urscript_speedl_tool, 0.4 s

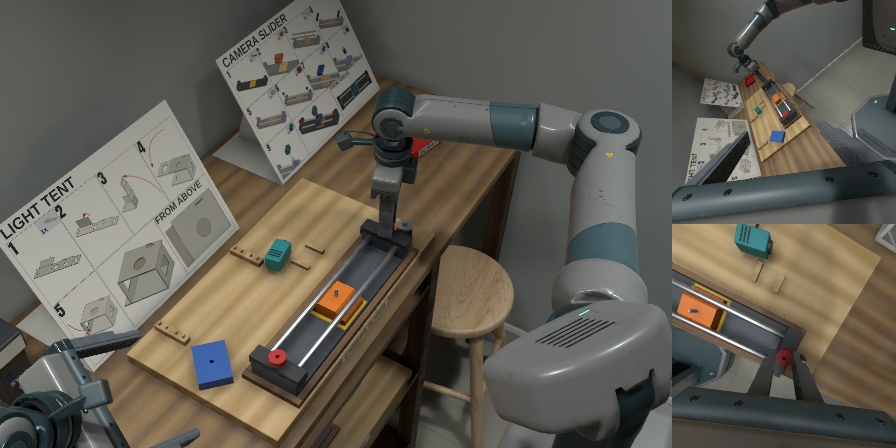R 102 1086 1113, 0 100 0, 24 0 97, 28. L -211 829 569, 41 62 67, 55 41 -72, 128. Base. Camera 1983, 0 70 72, 100 0 0

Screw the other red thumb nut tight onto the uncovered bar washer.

speedl(in_tool([-0.001, -0.001, 0.001, 0.00, -0.01, 2.13]), a=5) # right
rq_move(253) # right
speedl(in_tool([0.000, 0.000, 0.000, 0.00, 0.00, 0.00]), a=5) # left
rq_move(0) # left
set_base([0.000, 0.000, 0.000])
